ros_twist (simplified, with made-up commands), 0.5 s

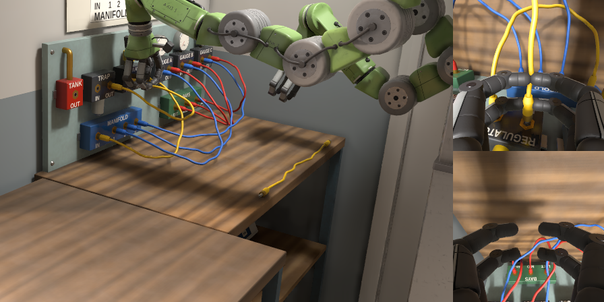R 430 -201 139, 31 0 -95, 0 100 0, 23, tips 19 -19 131, 18 19 131, -18 19 130, -18 -19 131. L 685 118 179, -2 -21 -98, -1 98 -21, 0, tips 18 8 130, 18 -5 129, -18 -12 129, -18 12 128. Base. Camera -220 1525 589, 40 -86 -32, -89 -45 9

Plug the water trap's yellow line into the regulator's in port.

right_twist: {linear: {x: -0.002, y: 0.001, z: 0.000}, angular: {x: 0.00, y: 0.00, z: 0.00}}
right_gripper: {position: 0.023}
right_thumb: {thumb_x: 0.000, thumb_y: 0.000, thumb_z: 0.000}
right_index: {index_x: 0.000, index_y: 0.000, index_z: 0.000}
right_middle: {middle_x: 0.000, middle_y: 0.000, middle_z: 0.000}
right_ring: {ring_x: 0.000, ring_y: 0.000, ring_z: 0.000}
left_twist: {linear: {x: 0.030, y: 0.000, z: 0.004}, angular: {x: 0.00, y: 0.00, z: 0.00}}
left_gripper: {position: 0.000}
left_thumb: {thumb_x: 0.000, thumb_y: 0.000, thumb_z: 0.000}
left_index: {index_x: 0.000, index_y: 0.000, index_z: 0.000}
left_middle: {middle_x: 0.000, middle_y: 0.000, middle_z: 0.000}
left_ring: {ring_x: 0.000, ring_y: 0.000, ring_z: 0.000}
cmd_vel: {linear: {x: 0.000, y: 0.000}, angular: {z: 0.000}}
